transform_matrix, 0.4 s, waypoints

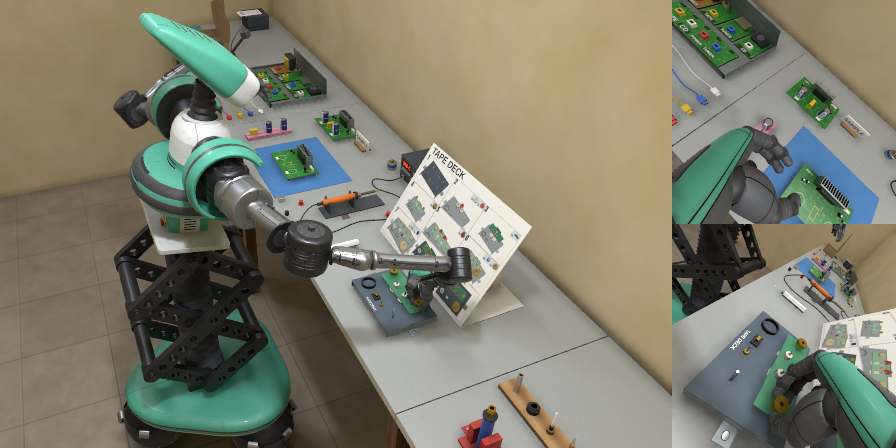R 437 -512 45, -1 0 -100, -2 100 0, 14, tips 15 30 124, 24 59 125, 6 58 125, -10 40 62, -21 39 56. L 365 425 199, 33 -72 -61, -53 -67 51, 32, tips 15 -24 124, 24 -70 125, 6 -70 125, -10 -40 66, -21 -39 60. Base. Camera -209 -1427 1096, 33 73 -60, 91 -41 2
right matrix: -1.000 -0.020 -0.012 0.437 -0.020 1.000 0.001 -0.512 0.012 0.001 -1.000 0.045; gripper: 0.014; thumb: 0.015 0.030 0.124; index: 0.024 0.059 0.125; middle: 0.006 0.058 0.125; ring: -0.010 0.040 0.062; little: -0.021 0.039 0.056
left matrix: 0.782 -0.530 0.329 0.365 -0.153 -0.675 -0.722 0.425 0.605 0.514 -0.609 0.199; gripper: 0.032; thumb: 0.015 -0.024 0.124; index: 0.024 -0.070 0.125; middle: 0.006 -0.070 0.125; ring: -0.010 -0.040 0.066; little: -0.021 -0.039 0.060
base: 0.000 0.000 0.000

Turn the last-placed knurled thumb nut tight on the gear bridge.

right matrix: -0.624 0.781 -0.012 0.438 0.781 0.624 0.000 -0.511 0.007 -0.010 -1.000 0.044; gripper: 0.000; thumb: 0.016 0.043 0.120; index: 0.023 0.052 0.123; middle: 0.006 0.053 0.122; ring: -0.010 0.040 0.059; little: -0.021 0.039 0.054
left matrix: 0.781 -0.530 0.330 0.364 -0.153 -0.675 -0.722 0.425 0.605 0.513 -0.608 0.199; thumb: 0.015 -0.023 0.124; index: 0.024 -0.071 0.125; little: -0.022 -0.039 0.059
base: 0.000 0.000 0.001
